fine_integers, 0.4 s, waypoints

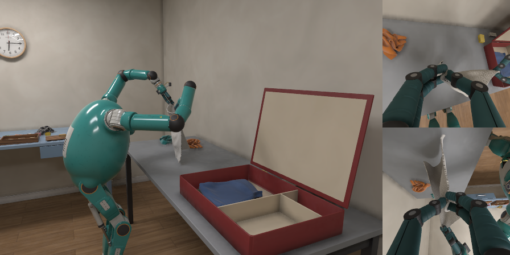R 468 -129 361, 1 66 -75, -100 2 1, 0, tips 0 -6 143, 12 7 145, -12 7 145. L 488 72 409, 49 -33 -81, -20 -94 26, 0, tips 0 5 142, 12 -6 144, -12 -7 145. Base. Camera -251 -1803 608, 42 89 -18, 90 -43 0
46780,-12872,36112,-17827,18231,6763,0,0,-649,14283,1151,659,14497,-1152,670,14453,48782,7171,40898,27188,-1806,7694,0,0,494,14222,1152,-553,14421,-1151,-675,14453,0,0,0

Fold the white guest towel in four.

46771,-13595,37607,-18231,18538,6292,0,0,1249,13129,1151,-946,13663,-1151,-809,13716,48788,7503,40929,27735,-38,6302,0,0,-1251,13116,1151,982,13640,-1151,885,13656,0,11,0
